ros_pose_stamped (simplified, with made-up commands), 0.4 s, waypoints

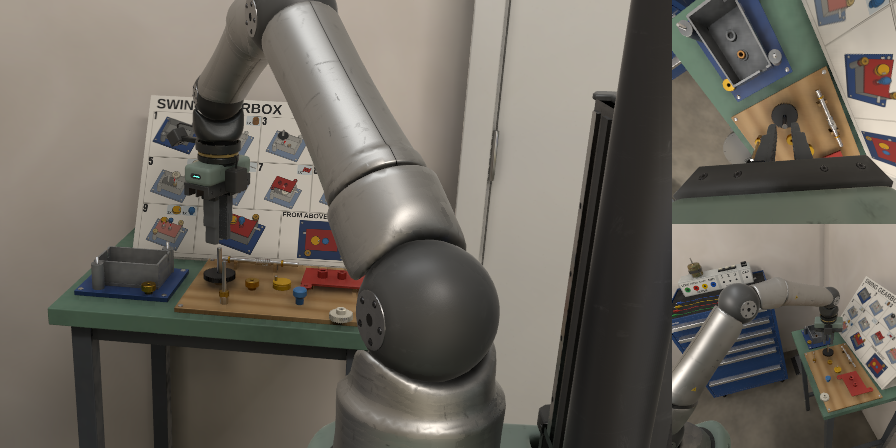R 321 -589 86, 1 -1 -100, -44 -90 0, 20. Base. Camera 103 604 502, 2 -95 -31, -100 -4 4
pose: {position: {x: 0.3213, y: -0.5886, z: 0.0862}, orientation: {x: 0.974, y: -0.227, z: 0.005, w: 0.002}}
gripper: {position: 0.0199}
base: {forward: 0.0000, left: 0.0000, turn_left: 0.000}

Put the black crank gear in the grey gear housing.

pose: {position: {x: 0.3191, y: -0.5892, z: 0.0493}, orientation: {x: 0.974, y: -0.228, z: 0.001, w: 0.001}}
base: {forward: 0.0001, left: 0.0000, turn_left: 0.000}
